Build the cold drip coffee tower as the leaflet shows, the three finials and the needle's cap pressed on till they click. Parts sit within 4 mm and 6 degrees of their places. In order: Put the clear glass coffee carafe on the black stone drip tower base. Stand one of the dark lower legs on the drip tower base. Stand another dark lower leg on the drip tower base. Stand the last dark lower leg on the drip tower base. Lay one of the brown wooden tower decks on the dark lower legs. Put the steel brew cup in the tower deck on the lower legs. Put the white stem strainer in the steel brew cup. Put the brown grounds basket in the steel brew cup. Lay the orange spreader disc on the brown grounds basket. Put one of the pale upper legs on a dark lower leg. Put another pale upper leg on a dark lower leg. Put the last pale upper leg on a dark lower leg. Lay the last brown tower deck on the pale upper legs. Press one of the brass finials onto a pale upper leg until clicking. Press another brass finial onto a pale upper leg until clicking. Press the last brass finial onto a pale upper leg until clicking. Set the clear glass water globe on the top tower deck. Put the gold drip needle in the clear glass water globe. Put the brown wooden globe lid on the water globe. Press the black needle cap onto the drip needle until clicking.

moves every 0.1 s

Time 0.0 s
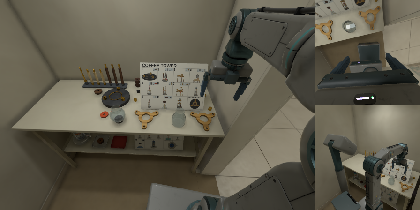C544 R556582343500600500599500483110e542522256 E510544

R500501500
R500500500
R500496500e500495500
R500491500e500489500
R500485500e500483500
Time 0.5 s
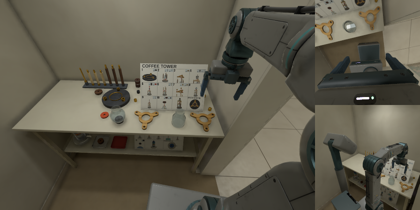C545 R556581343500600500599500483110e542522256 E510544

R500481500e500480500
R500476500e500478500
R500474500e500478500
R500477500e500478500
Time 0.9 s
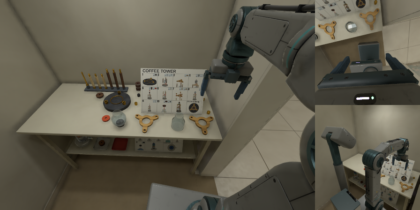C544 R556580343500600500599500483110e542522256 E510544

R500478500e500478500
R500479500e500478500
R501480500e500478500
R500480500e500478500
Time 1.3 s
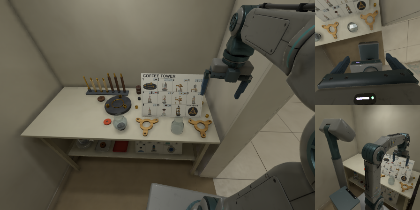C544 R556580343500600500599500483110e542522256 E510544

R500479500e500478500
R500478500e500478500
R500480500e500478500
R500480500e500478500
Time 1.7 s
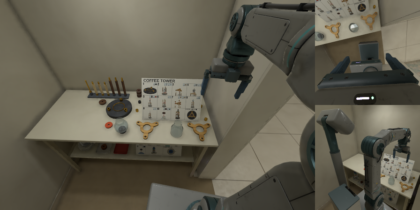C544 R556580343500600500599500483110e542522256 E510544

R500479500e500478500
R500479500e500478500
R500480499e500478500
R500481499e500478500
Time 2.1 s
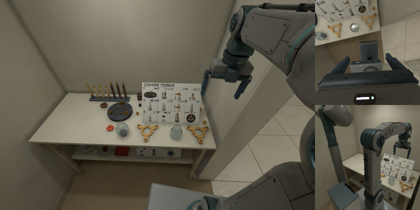C544 R556580343500600500599500483110e542522256 E510544

R500480500e500478500
R501478500e500478500
R501479500e500478500
R500479500e500478500
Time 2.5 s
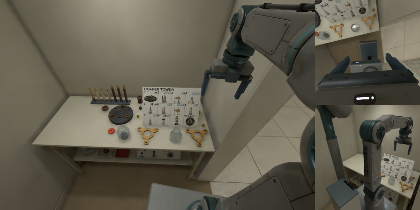C544 R556580343500600500599500483110e542522256 E510544

R500481500e500478500
R500485500e500478500
R500491500e500484500
R500496500
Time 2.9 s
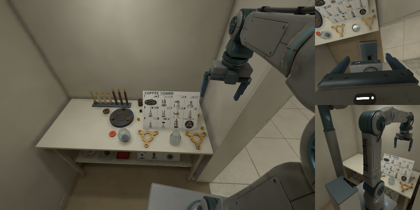C544 R556582343500600500599500483110e542522256 E510544

hold
hold
hold
hold
B500500501
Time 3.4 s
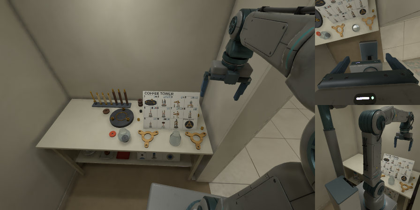C544 R556581343500600500599500483110e542522256 E510544

B500500506
R500501500 B500500513
B500500522
R499501500 B500500531
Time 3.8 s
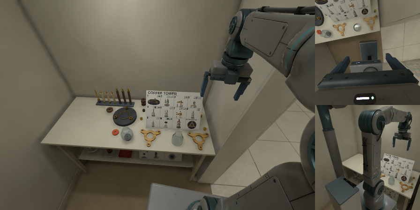C544 R556582343500600500599500483110e542522256 E510544

B500500538
B500500545
B500500551
B500500558
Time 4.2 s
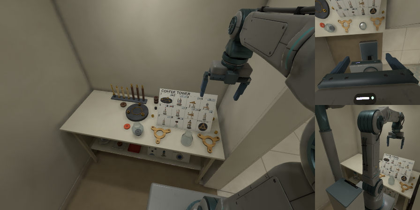C544 R556582343500600500599500483110e542522256 E510544

B500500564
R499501500 B500500569
B500500574
B500500578
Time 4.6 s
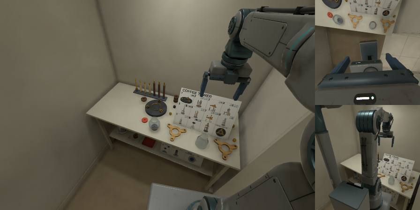C544 R556582343500600500599500483110e542522256 E510544

B500500582
B500500585
B500500587
B500500588
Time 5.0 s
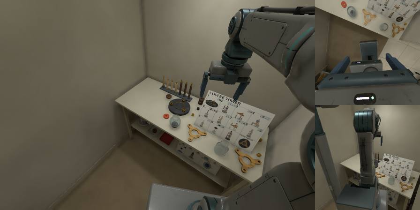C545 R556582343500600500599500483110e542522256 E510544

B500500588
B500500588
B500500587
B500500586
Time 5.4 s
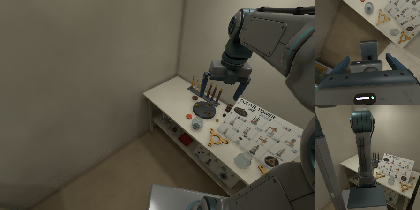C544 R556582343500600500599500483110e543522256 E510544

B500500583
B500500579
B500500575
B500500570
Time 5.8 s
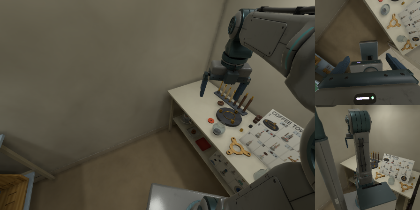C544 R556582343500600500599500483110e543522256 E510544

B500500565
B500500559
B500500553
R501501500 B500500546
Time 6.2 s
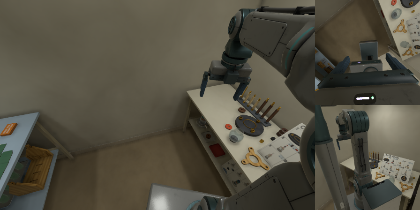C544 R556582343500600500599500483110e542522256 E510544

B500500538
B500500530
B500500522
B500500515
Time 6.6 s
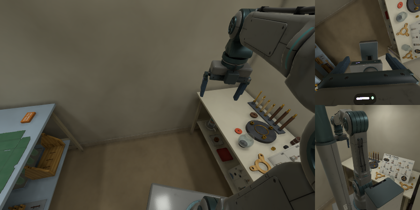C544 R556582343500600500599500483110e542522256 E510544

R501501500
B503500498
B510500486
B519500473
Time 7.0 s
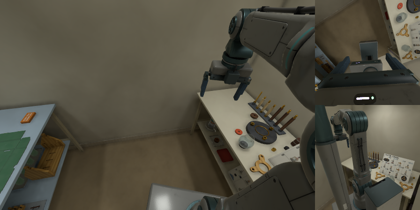C544 R556581343501600500599499483110e542522255 E510544

R501502502 B528499461
B536498451
B543498442
R502501501 B549497436
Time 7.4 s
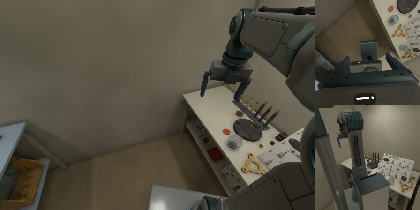C544 R556581343500600500599500483110e542522253 E510544

B555496429
B559496423
B561495421
B562495419
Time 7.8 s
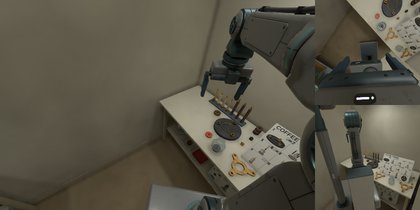C545 R557581343500600500599499483110e541522253 E510544

R501501499 B562495418
B561495421
B558495424
B554496430
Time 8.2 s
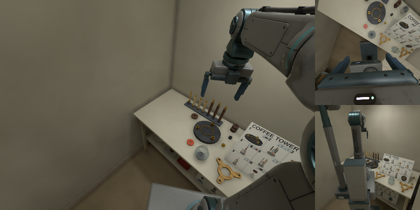C545 R557582342500600500599500483110e542522255 E510544

R500501499 B549497438
B544497445
B537498452
B529498463
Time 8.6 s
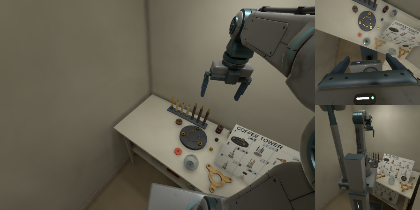C545 R557582342500600500599500483110e542522255 E510544

B520499476
R499500498 B511499487
R498500499
hold
